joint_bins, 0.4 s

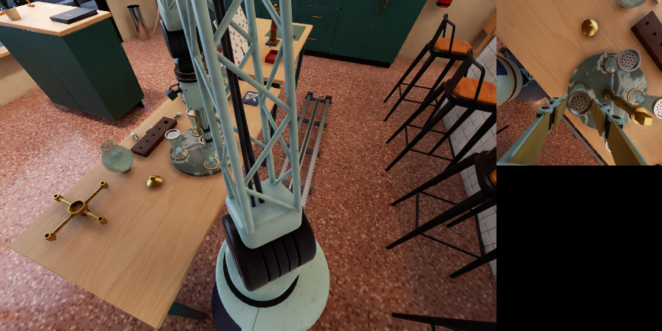R joints 43 18 138 -2 24 -86, 375 -331 188, -1 -1 -100, 70 -72 0, 57. Torso joints 54. Base. Camera 9 140 727, 24 -58 -78, -93 -38 0

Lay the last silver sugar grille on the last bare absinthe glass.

127 129 129 128 126 129 77 128 128 128 128
